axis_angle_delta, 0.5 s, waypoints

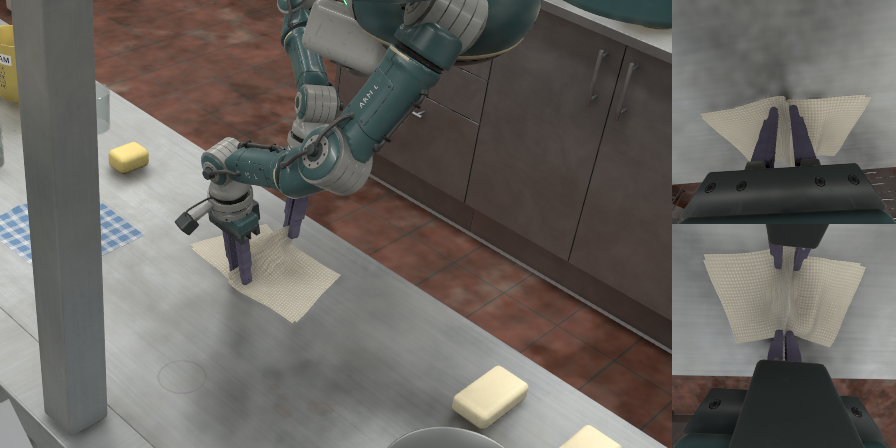R 188 14 60, 10 9 -99, 67 -75 0, 3. L 266 88 18, -13 -12 -98, 67 -74 0, 17. Camera 226 1473 1077, -6 -82 -56, -100 1 9

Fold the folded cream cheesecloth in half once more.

right position: 0.0 0.0 0.0; gripper: 0.4
left position: -0.4 0.5 0.0; rotation: 0.34 -0.29 -0.90 0.6; gripper: 3.6
